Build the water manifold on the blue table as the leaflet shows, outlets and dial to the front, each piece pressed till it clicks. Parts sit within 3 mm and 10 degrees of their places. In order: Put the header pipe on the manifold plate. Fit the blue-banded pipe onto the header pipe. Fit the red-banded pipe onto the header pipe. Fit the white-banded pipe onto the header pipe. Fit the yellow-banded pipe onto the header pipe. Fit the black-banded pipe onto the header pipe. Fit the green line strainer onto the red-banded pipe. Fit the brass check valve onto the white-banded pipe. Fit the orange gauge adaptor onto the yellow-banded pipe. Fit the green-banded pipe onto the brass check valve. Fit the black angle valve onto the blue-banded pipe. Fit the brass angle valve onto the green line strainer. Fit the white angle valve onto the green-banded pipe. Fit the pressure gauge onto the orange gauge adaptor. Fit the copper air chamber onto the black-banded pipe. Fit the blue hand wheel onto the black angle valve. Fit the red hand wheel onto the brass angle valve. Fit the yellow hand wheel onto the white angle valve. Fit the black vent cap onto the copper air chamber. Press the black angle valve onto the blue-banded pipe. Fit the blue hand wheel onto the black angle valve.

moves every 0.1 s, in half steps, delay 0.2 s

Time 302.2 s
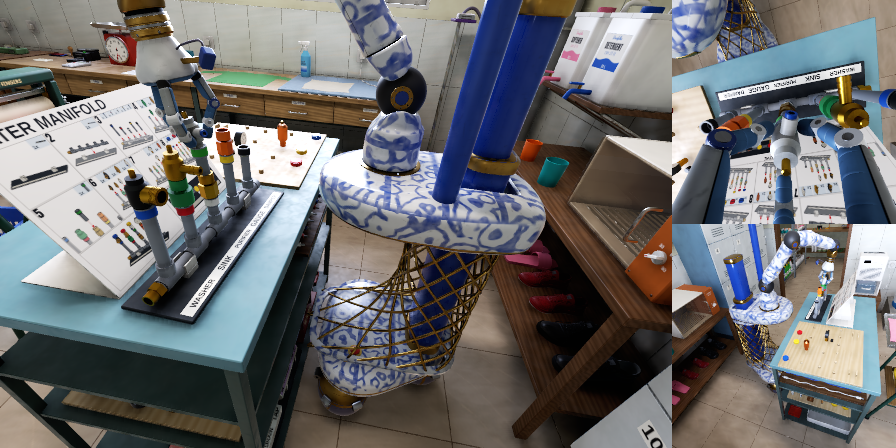C535 R440548383518598500421515441029t500479647i522513647m480511647e491467433

Rt500510495i490495495m511493494
Rt500517493i483491491m519489490
Rt500516493i483490491m519489490
hold
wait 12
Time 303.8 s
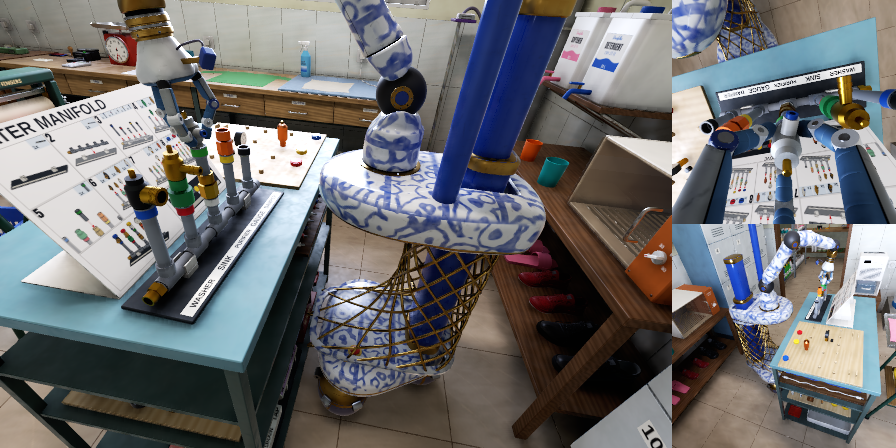C535 R440548383518598500421515441025t500481647i519511646m482511646e491467433

hold
R503498499500500506500t500516492i482490490m519488489
R506498500498500510500
R509496499500500513500
R507498498499500515500i482489490
R507498498499498515500
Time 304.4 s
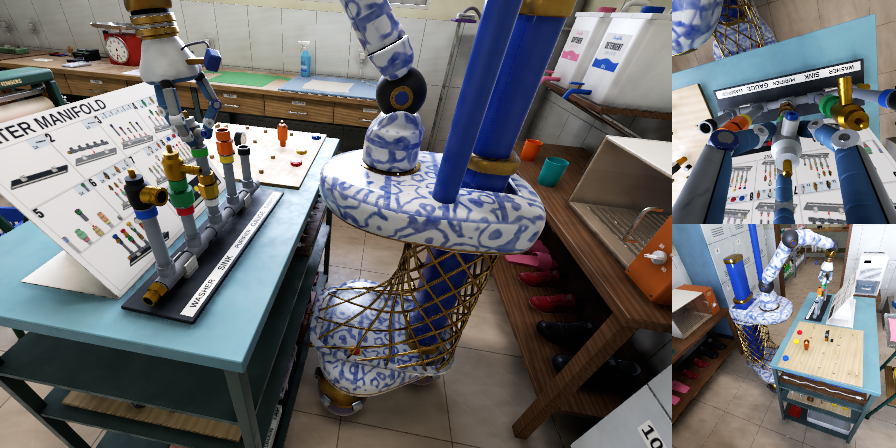C535 R441548383514599499420510440025t500482646i519511646m482511646e493466433

R509498499500498513500
R509498499500500513500
R507498498500500513500
R504498499501500509500
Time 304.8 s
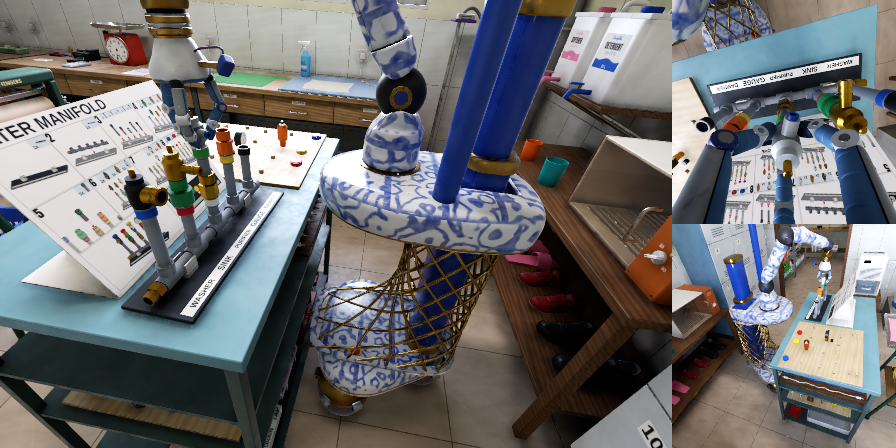C535 R442548383503600499420502440024t500482646i519511646m482511646e500462433

hold
hold
R500494500
R500490500
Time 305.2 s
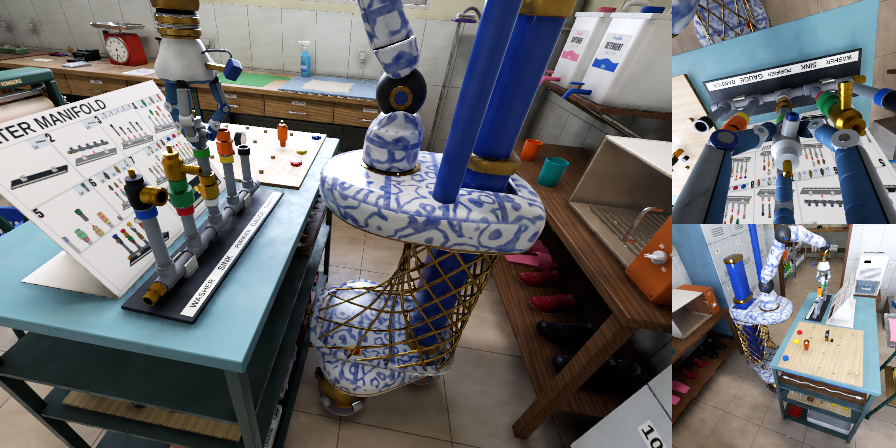C535 R443548383498600499420498440024t500482646i519511646m482511646e504460432

R500488500
R500486500t500518491i479488488m522486487
R500488500t500516493i482489490m519487489
R500490500500502500500
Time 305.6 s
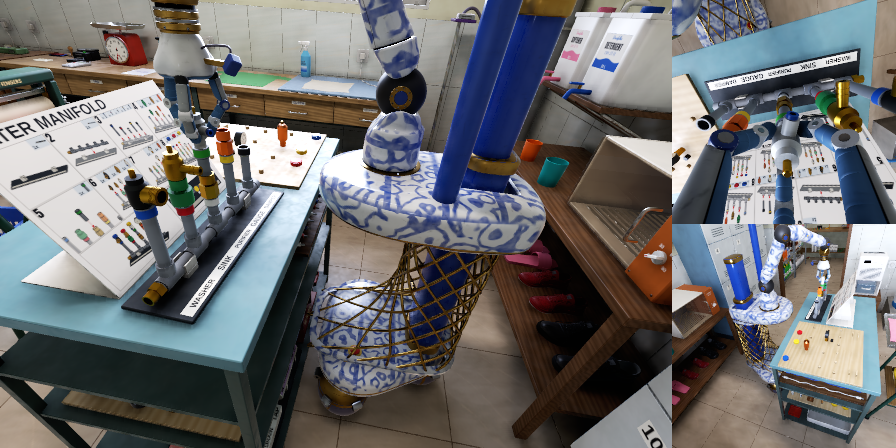C535 R443546383498600499420498440024t500482646i519511646m482511646e504459432

R500492500500514500500
R500496500500528500500
R502498501500534500500
R502498501500534500500
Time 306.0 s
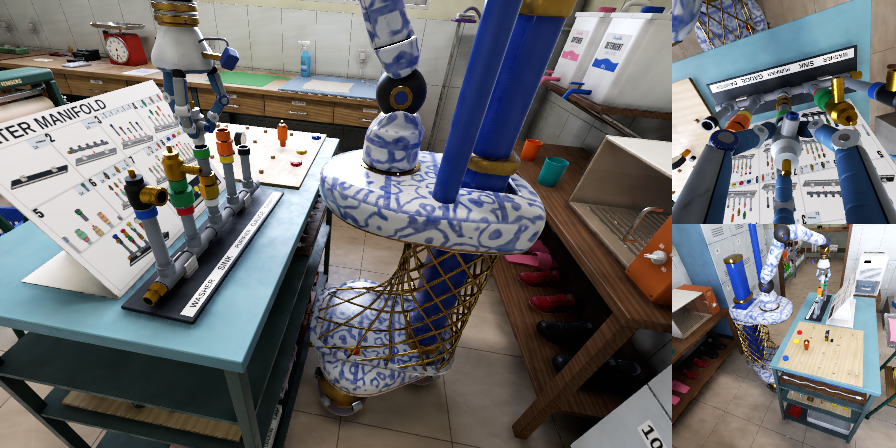C535 R443544383498600499416498446025t500482647i519511646m482510646e505459432

R500498500500534500500
R501500498500534500500
R500500500500534500500
R500500500500532500500
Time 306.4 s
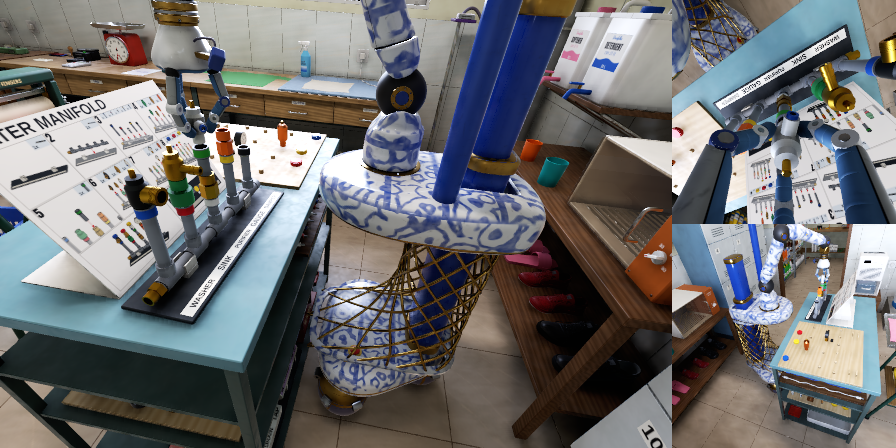C535 R443544383498600500405498469025t500482647i519511646m482510646e506459431

R500500500500520500500
hold
Rm520488490
hold
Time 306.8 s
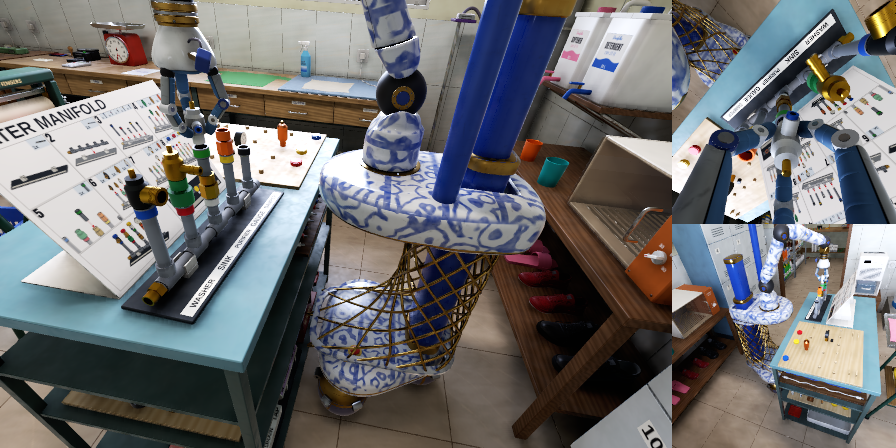C535 R443544383498600500401498488025t500482647i519511646m482510646e506458430

hold
R500500500
R500504500
R500510500
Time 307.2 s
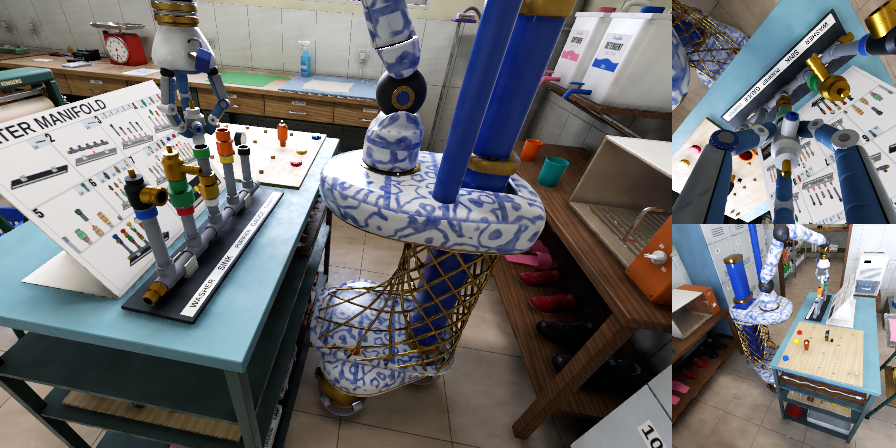C535 R443544383498600500401498487025t500482647i519511646m482510647e506458430

R500510500
R500510500
R500510500502502501500
R500508500
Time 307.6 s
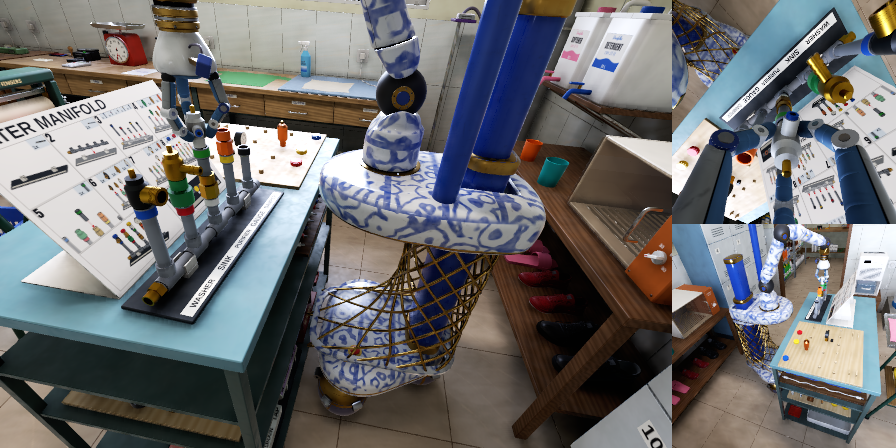C535 R443546383498600500401498487025t500482647i519511646m482510647e506459429

R500508500
R500508500
R500510500
R500510500
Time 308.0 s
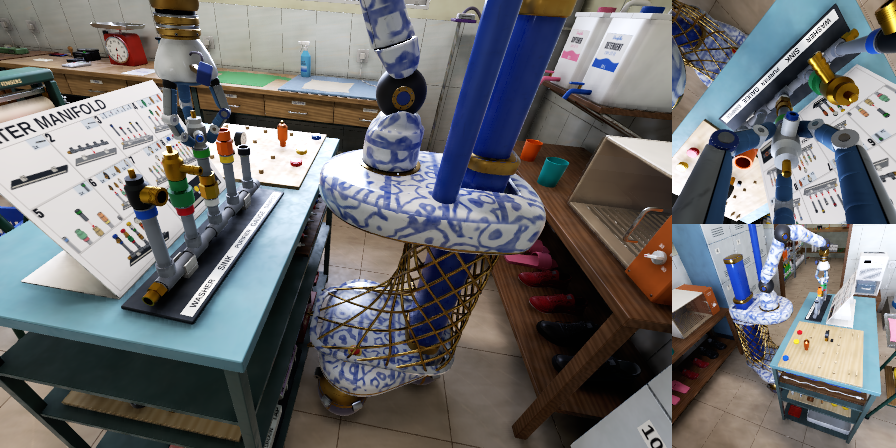C535 R443548383498600501401498488025t500482647i519511646m482510647e505459429

R500510500
R499506502
R499506502t499518491i479487487m522486486
R500506500t499520490i477486486m525485485
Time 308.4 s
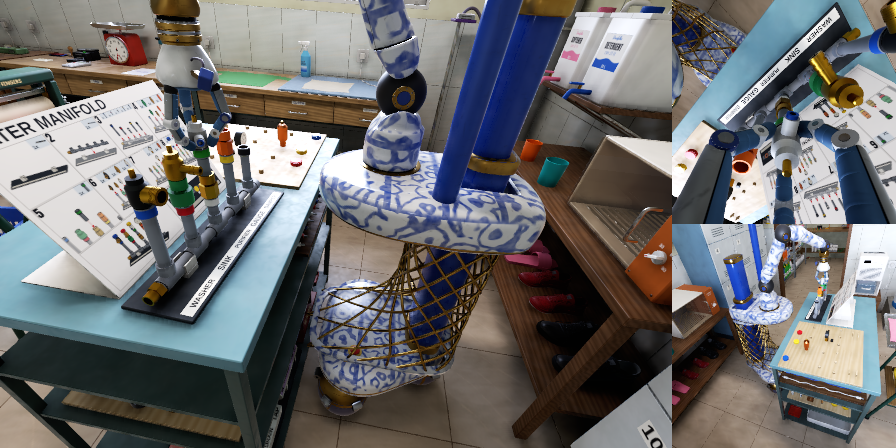C535 R443550382498600501401498488024t500482647i519511646m482510647e504459429

Rt499522488i475484483m527484482
Ri475485484
R500504500501492498500m526484483e493504508
R500504500501482498500
R500504500500476500500
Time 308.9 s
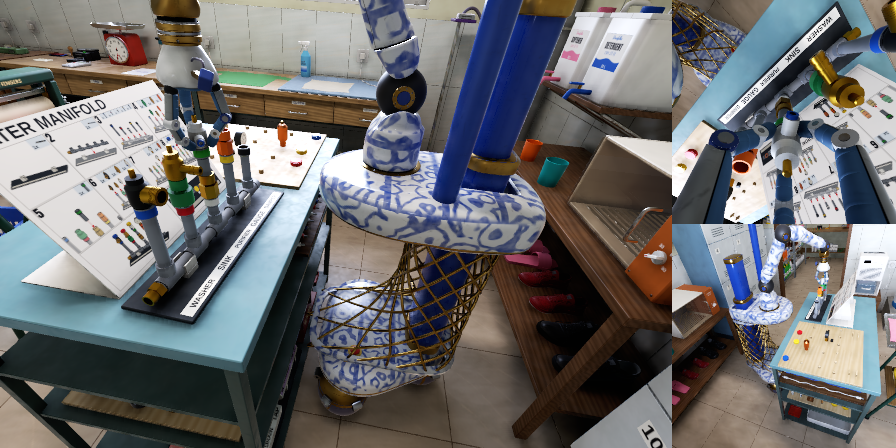C535 R443550383498600501401498488024t500482646i519511646m482510646e504459429

R499504502500472500500
R499504502500470500500
R499504502498472499500
R500504500498472499500
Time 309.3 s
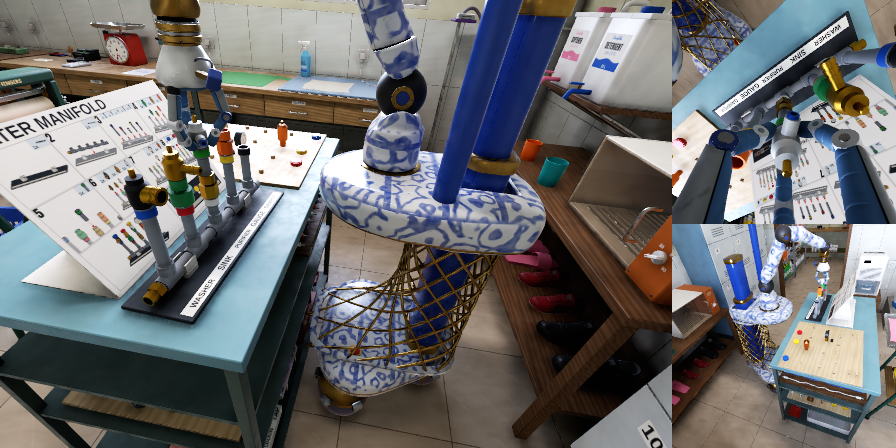C535 R443550383498600501404498472024t500482646i519511646m482510646e503460430

R500504500500472500500
R500504500500472500500
R500504500500472500500
R499504502500478500500
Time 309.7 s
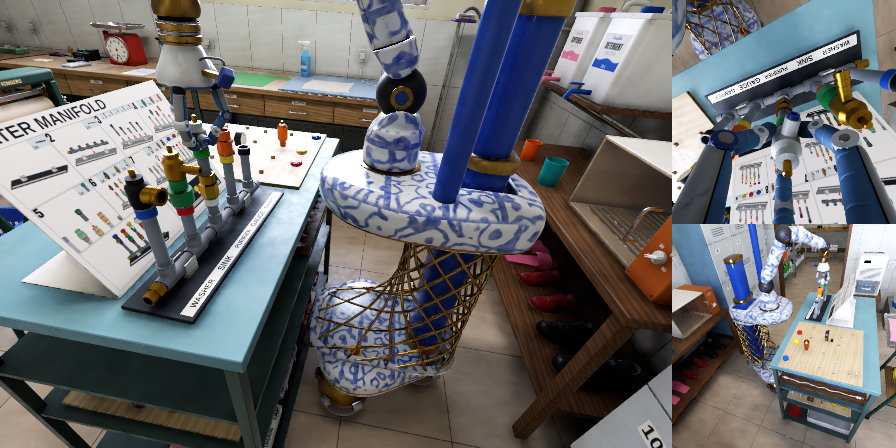C535 R443550383498600501412498453024t500482646i519512646m482510646e503460431

R500504500501488498500
R500504500
Rt499521489i475483484m527485483
hold
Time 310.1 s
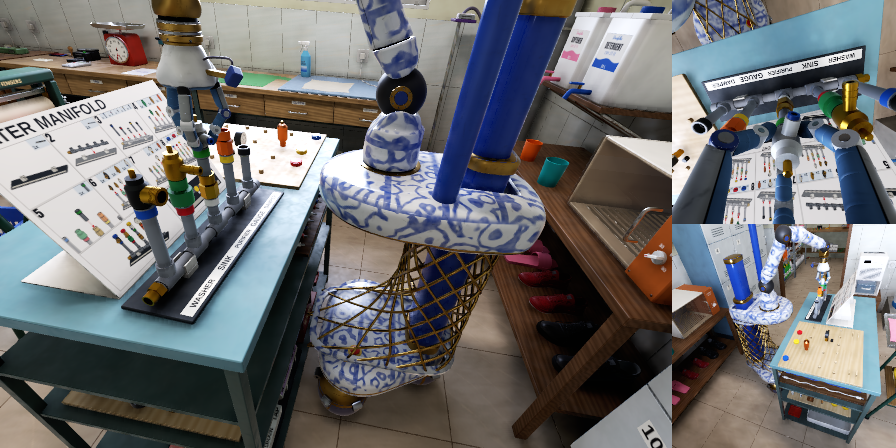C535 R443550383498600501420499440024t500482646i519512646m482510646e502460432

hold
R500504500500492500500
R500506500500486500500
R499506502498482499500
R499506502498482499500
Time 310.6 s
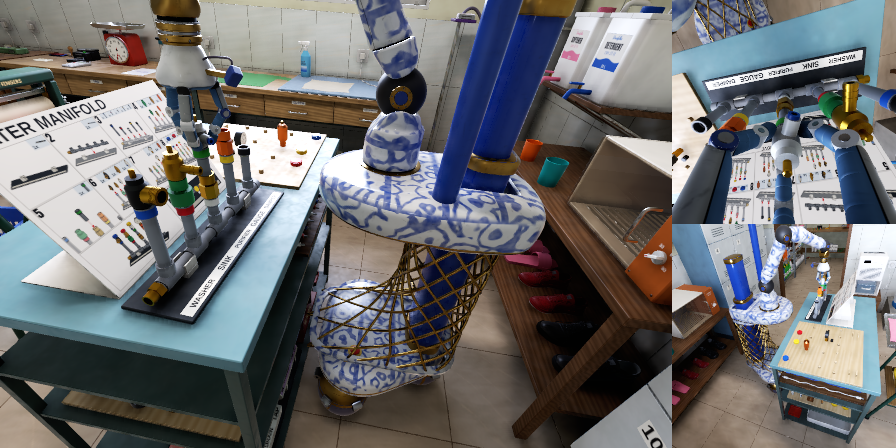C535 R443550383498600501421499438024t500482646i518512646m482510646e502460432

R500506500500482500500
R500506500500482500500
R500506500500482500500t499521489i477482484m528487483
R499506502500482500500
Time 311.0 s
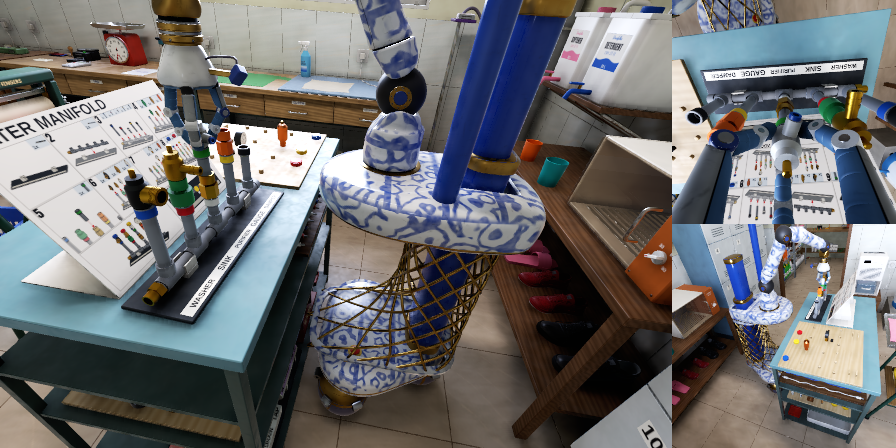C535 R443550383498600500429498429024t500482646i518512646m481509646e502460433

R498506499500482500500
R498506499501480498500
R499508502499480497500t499521489i478481484m529488483
R499508502498484499500
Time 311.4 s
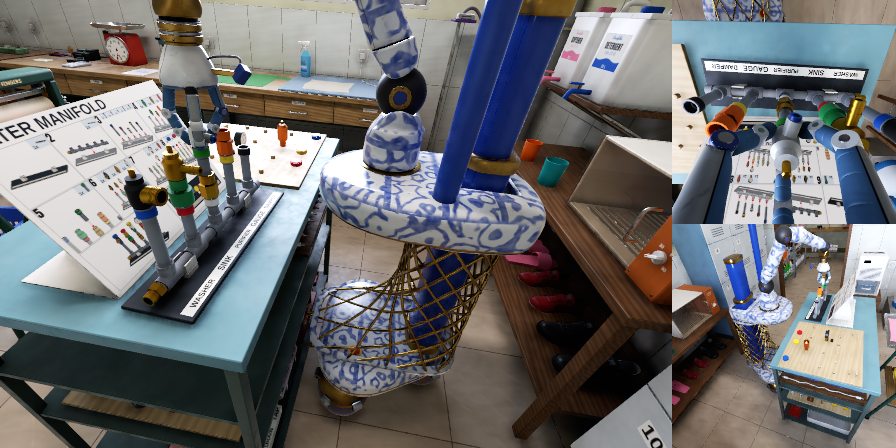C535 R443550383497600500439498421024t500482646i517512646m481509646e502460434

R500506500500490500500
Rt499521489i479480484m530489483
hold
hold
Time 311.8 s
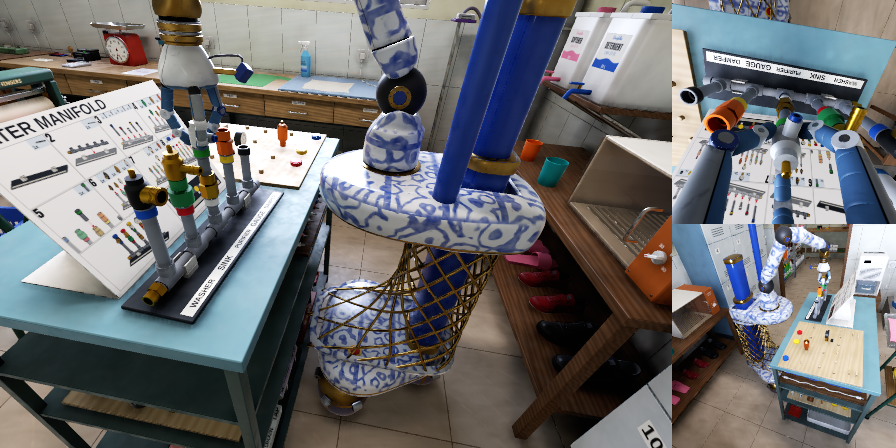C535 R443550383498600500448499415024t500482646i517512645m481509646e502461434

R500508500500496500500
R500508500500492500500
R501508498500492500500
R501508498498492499500
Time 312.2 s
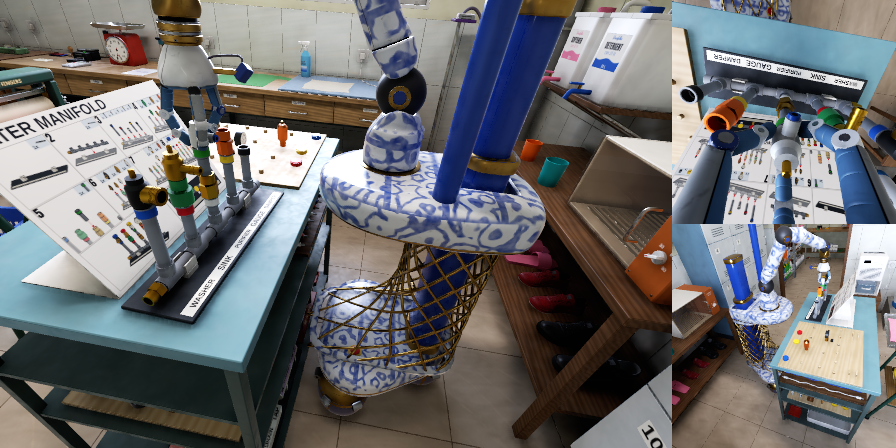C535 R443550383498600500449499414024t500482646i518511646m482510646e501461434

R501508498498492499500t499521489
R498508499501494498500t499521489m529488483
R499508497501494498500t499521489
R501508498500492500500t499521489i477481484
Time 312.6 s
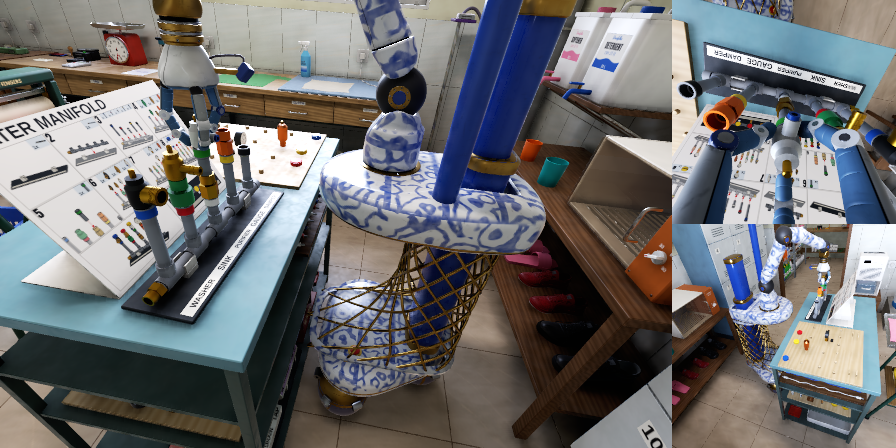C535 R443550383497600499453498412024t500482646i519511646m482510646e502461435

R500508500500492500500t499521489
R500508500500494500500t499521489
R501508498498494499500t499521489
R501508498499492497500t499521489
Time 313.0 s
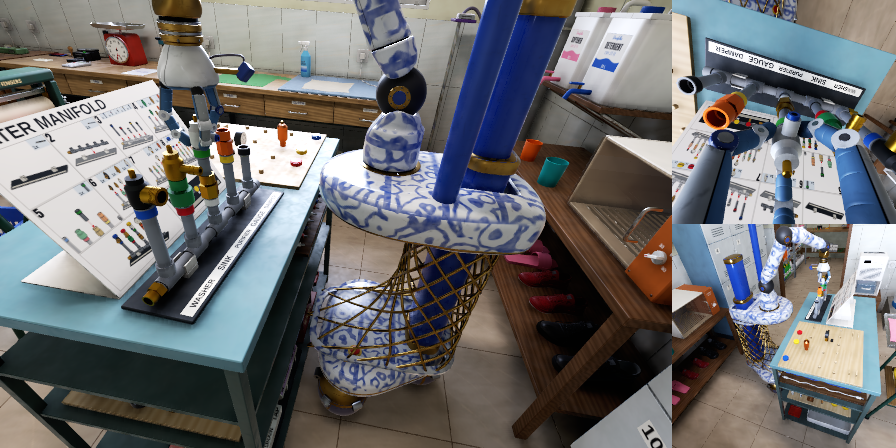C535 R443550383497600500458499409024t500482646i519511646m482510646e501461435

R501508498501492498500t499521489
R501508498500494500500t499521489
Rt499521489
Rt499521489
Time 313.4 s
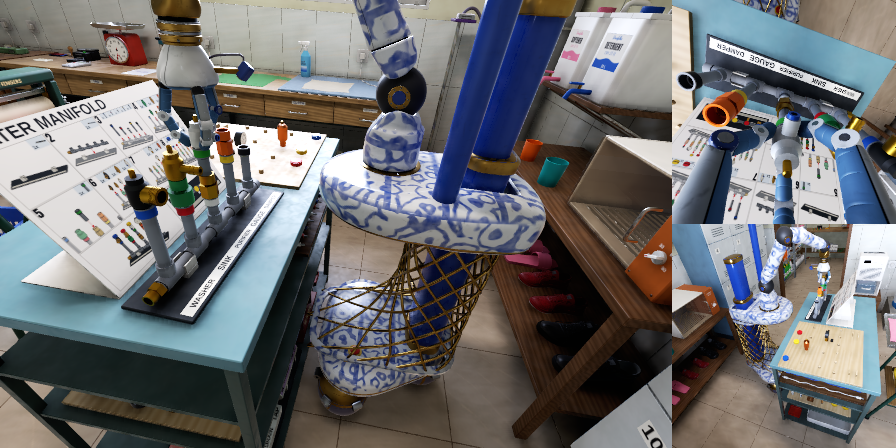C535 R443550383498600500462499408024t500482646i519511646m482510646e501461435

Rt499521489
Rt499521489
Rt499521489
Rt499521489
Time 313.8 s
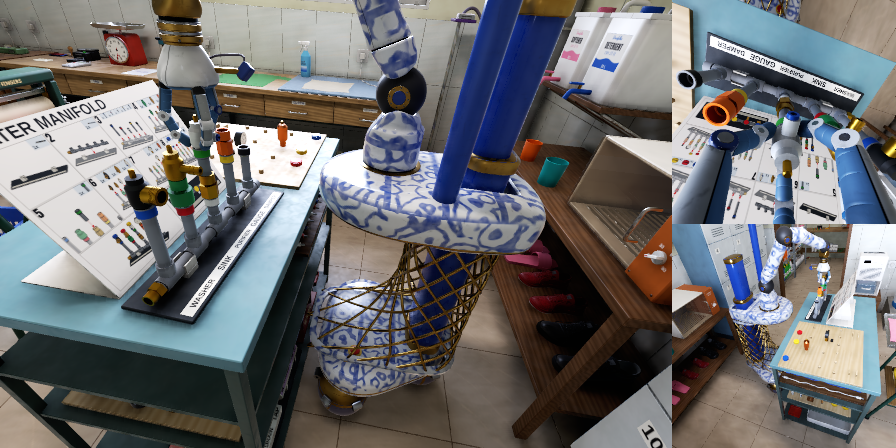C535 R443550383497600500463499407024t500482646i519511646m483510646e501461435

Rt499516492i482486489m522490488
R501506498t500506498i493495497m508496497
R501504498501502498500t500499500i500501500m499500500
R501502498501504498500t500499500i501501500
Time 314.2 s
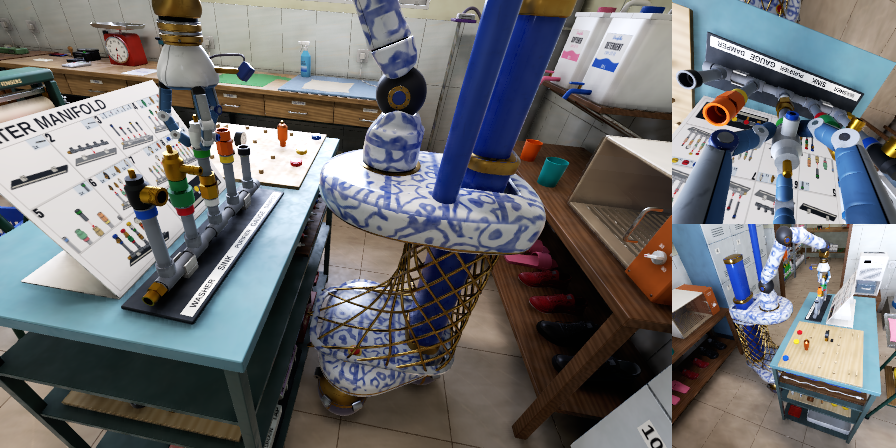C535 R443550383497600499463499407024t500482646i519510646m483511646e501461435

R501502498498504499500t500499500i501501500m499501500
R502500501498504499500t500498500i501501500m499501500
R502500501500504500500t500493499i504503500m496503500
R500506500500508500500t500490499i507504500m492504499
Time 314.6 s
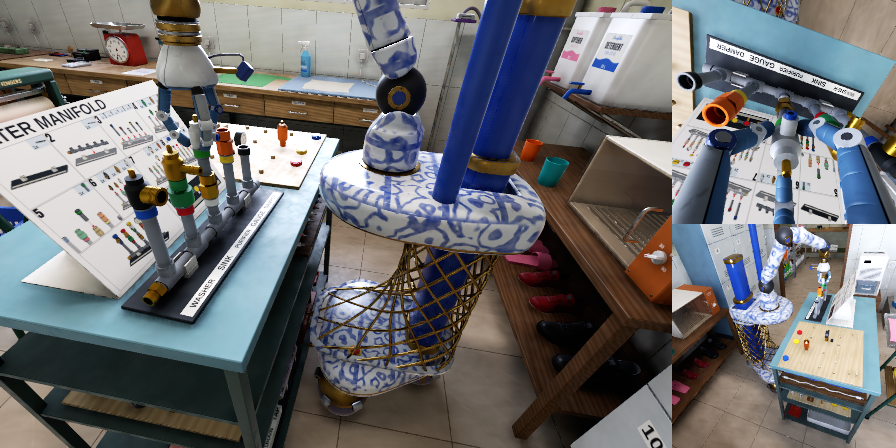C535 R443550383498600499460499408029t500479647i521512646m481511647e501461435

R500512500500512500500t500493500i505503501m494503500
R500516500500516500500i502501500
R500518500500518500500e491504501
R500516500500514500500e493504502
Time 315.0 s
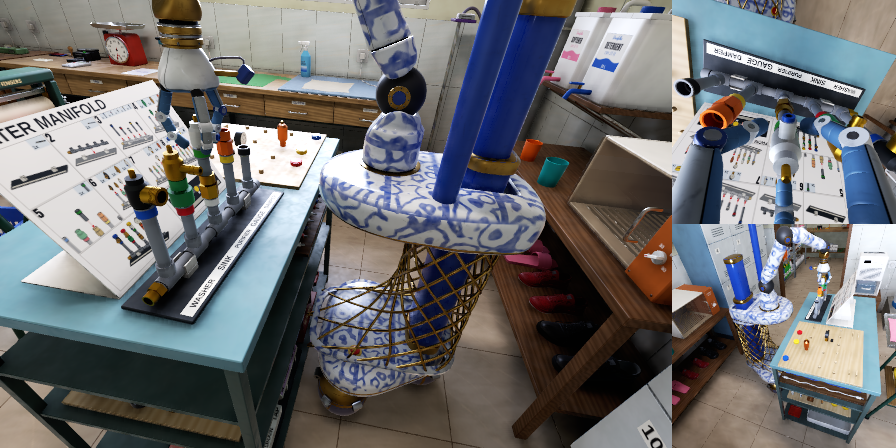C535 R443551383498600499455499411043t500470646i526515646m474515646e501461435

R500512500500510500500e496502501
R503506499
R500502500500502500500i500500501
R500500500
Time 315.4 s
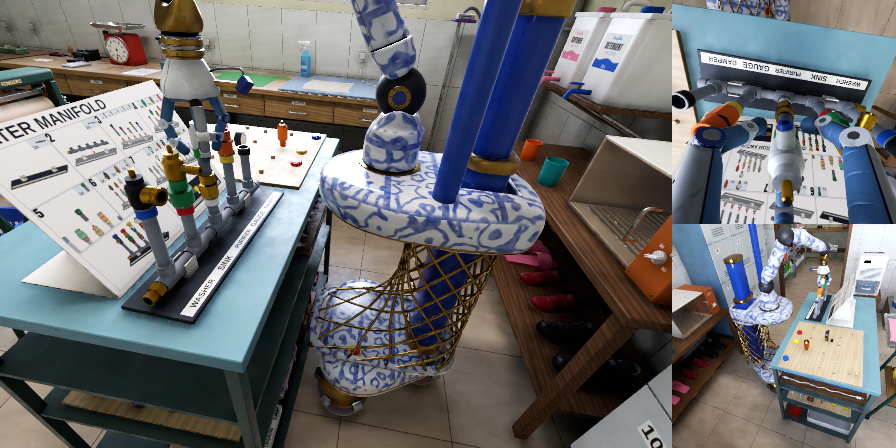C535 R443555383498600500446499416044t500470647i526515646m474515647e499462435

hold
Rt500503500i497499500m502498500
Rt500505500i495497500m504497500
Rt500505500i495497500m504497500
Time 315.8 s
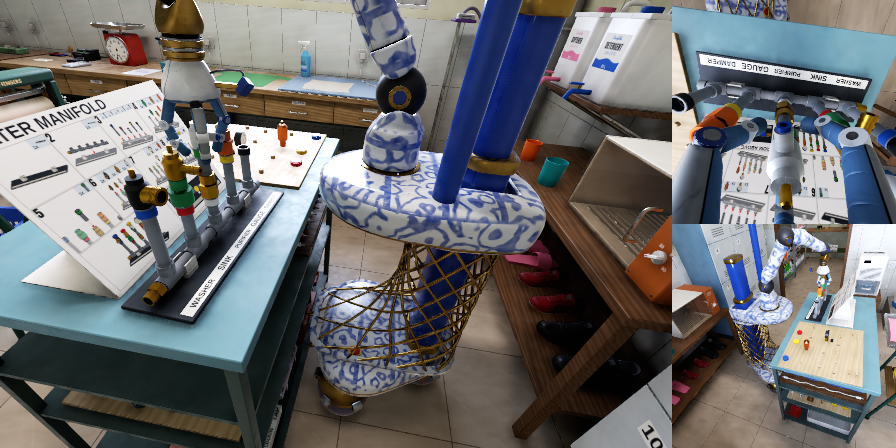C535 R443555383498600500445499417044t500470647i526515647m474515647e499462435

Rt500505500i495497500m505498500
Rt500505500i495497500m505498500
Rt500505500i495497500m505498500
Rt500505500i495497500m504497500
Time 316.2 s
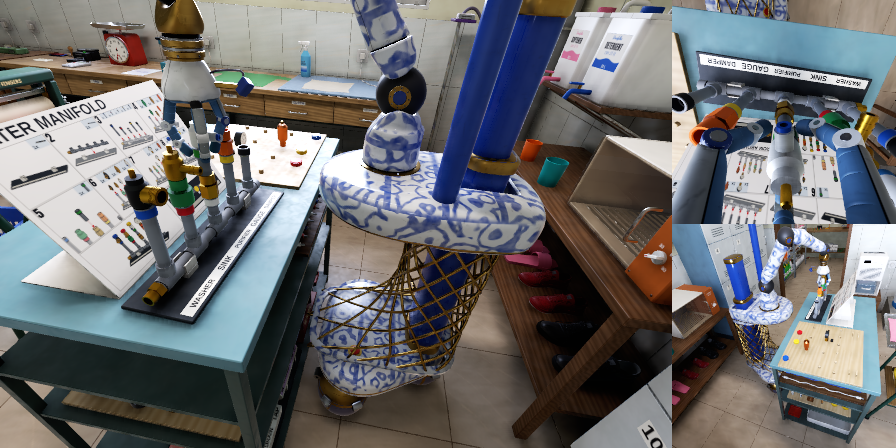C535 R443555383498600500445499417032t500476647i520512647m479512647e499462435

Rt500505500i495497500m505497500
Rt500505500i499500499m500500499
Rt500505498i492496496m507496497
Rt500512493i482489489m517490490
Rt500519489i473484483m526485484
